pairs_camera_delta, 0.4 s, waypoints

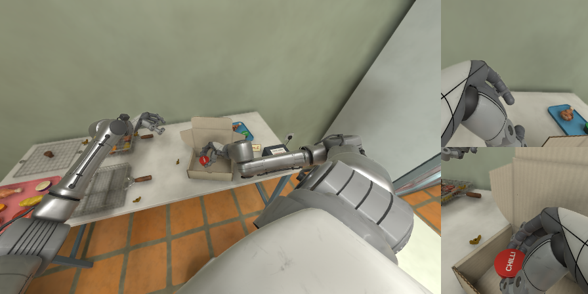R -77 63 718, -57 65 51, -29 -73 62, 38, tips 14 21 134, 26 77 136, 7 74 135, -11 46 60. L -267 -100 701, 79 24 56, 21 75 -62, 21, tips 15 -25 122, 17 -77 123, 7 -47 80, -11 -44 71. Base. Head -39 46. Camera 647, 0 -69 -72

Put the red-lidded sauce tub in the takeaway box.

R: position x=-18 y=+34 z=+37 rotation rx=+0.2 ry=+0.9 rz=+0.9 grip=-15 thumb thumb_x=+0 thumb_y=+12 thumb_z=-2 index index_x=-1 index_y=-6 index_z=-1 middle middle_x=+0 middle_y=-5 middle_z=-2 ring ring_x=+0 ring_y=+0 ring_z=+0 | L: position x=+1 y=+0 z=-1 thumb thumb_x=+0 thumb_y=+0 thumb_z=+0 index index_x=+0 index_y=+0 index_z=+0 middle middle_x=+0 middle_y=+0 middle_z=+1 ring ring_x=-1 ring_y=+0 ring_z=+0 | base forward=+0 left=+0 turn_left=+0.0 | head pan=+0.2 tilt=-0.1
